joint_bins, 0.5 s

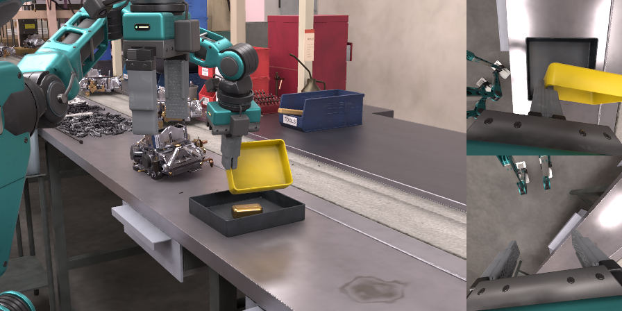R joints 124 5 -86 87 -56 98 -95, 342 54 308, 0 0 -100, 0 100 0, 94. L joints 6 116 -17 112 102 -83 -40, 305 499 135, -14 20 -97, 82 57 0, 2. Torso joints 123. Camera 609 -613 437, -25 94 -24, 97 26 -1

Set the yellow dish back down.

128 128 128 128 128 128 128 255 100 89 168 121 140 163 146 0 128
